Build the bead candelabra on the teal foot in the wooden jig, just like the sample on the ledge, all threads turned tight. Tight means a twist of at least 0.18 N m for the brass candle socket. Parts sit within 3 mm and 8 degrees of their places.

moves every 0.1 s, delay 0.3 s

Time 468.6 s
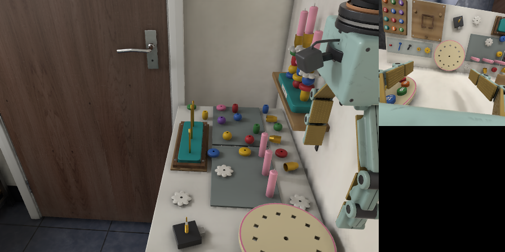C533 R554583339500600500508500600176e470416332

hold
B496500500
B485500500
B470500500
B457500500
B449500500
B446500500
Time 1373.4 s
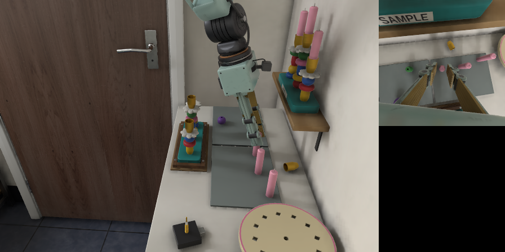C533 R550628436532594489467500406031e453464401

hold
R500500500500500500493
R500500500500500500504
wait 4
R500491500
R500484500
R499490500
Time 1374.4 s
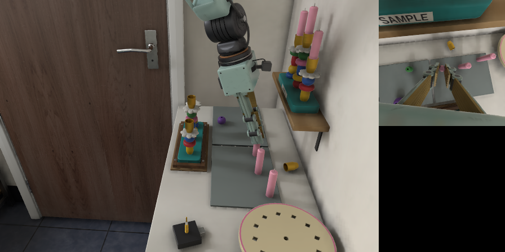C533 R550628436532594489467500406018e453464401

R500504500
R501512500
R500510500
R500506500
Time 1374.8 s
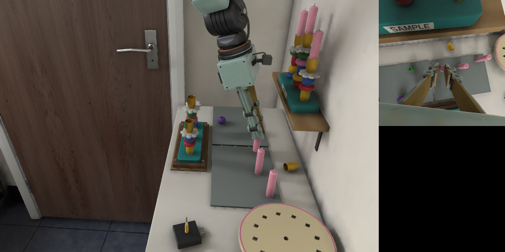C533 R549624436532594489467500406018e452462401

hold
hold
hold
R500501500500500500511
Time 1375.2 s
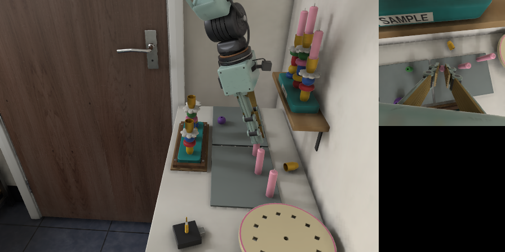C533 R550628436532594489467500406018e453464401

hold
R500500500
hold
hold
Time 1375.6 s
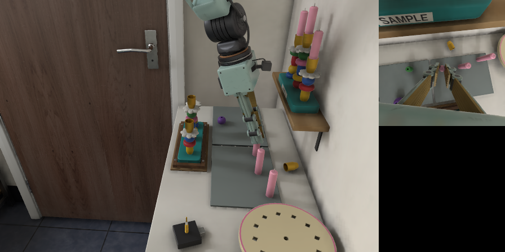C533 R550628436532594489467500406023e453464401

hold
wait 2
R500483500
R500468500500500500506
R499466500
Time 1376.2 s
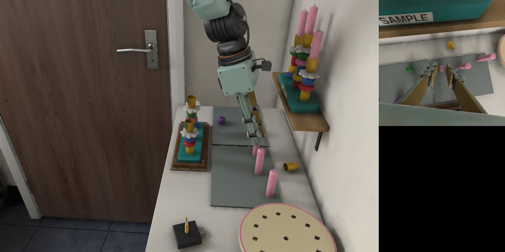C533 R550628436532594489467500406030e453464401

R500480500
R500493500
hold
hold
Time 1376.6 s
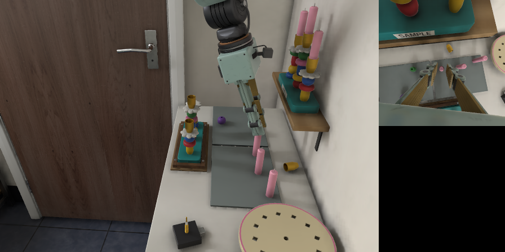C533 R549617436532594489467501406036e449457399

hold
hold
hold
R500515500
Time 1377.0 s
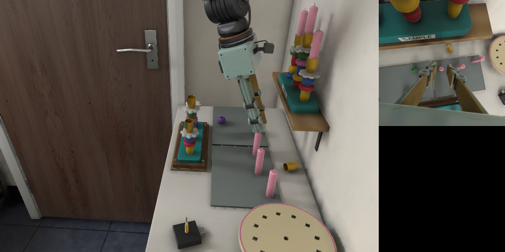C533 R549616436532594489467500406036e449456399

R500530500
R501533500
R500522500
R500509500
